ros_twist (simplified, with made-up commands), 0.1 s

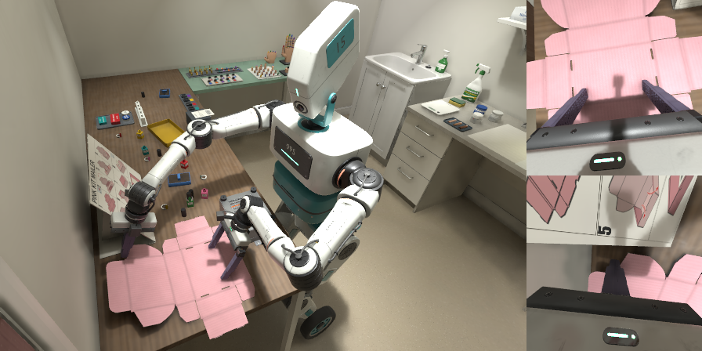R 709 -117 67, 39 -5 -92, -92 10 -39, 0. L 434 32 19, 47 -5 -88, -10 -99 0, 128. Base. Camera 675 641 953, -43 -64 -64, -85 52 5

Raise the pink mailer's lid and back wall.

right_twist: {linear: {x: -0.099, y: 0.005, z: 0.132}, angular: {x: 0.00, y: 0.33, z: 0.04}}
right_gripper: {position: 0.000}
left_twist: {linear: {x: 0.000, y: 0.000, z: 0.000}, angular: {x: 0.00, y: 0.00, z: 0.00}}
left_gripper: {position: 0.128}
cmd_vel: {linear: {x: 0.000, y: 0.000}, angular: {z: 0.00}}
